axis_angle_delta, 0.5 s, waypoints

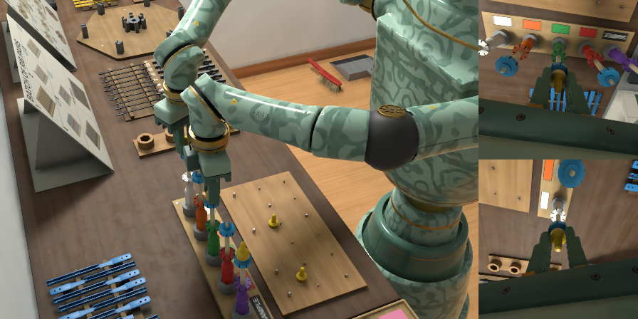R 590 -118 971, 0 0 -100, 91 41 0, 21. L 590 31 970, 0 0 -100, 11 99 0, 21. Base. Camera 829 732 1706, -29 -69 -66, -92 39 0

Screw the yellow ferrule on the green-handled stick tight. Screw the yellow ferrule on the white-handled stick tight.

right position: 0.0 0.0 0.0; rotation: 0.00 0.00 -1.00 67.8; gripper: 1.5
left position: 0.0 0.0 -0.1; rotation: 0.00 0.00 -1.00 67.3; gripper: 1.5
base: 0.0 0.0 0.0
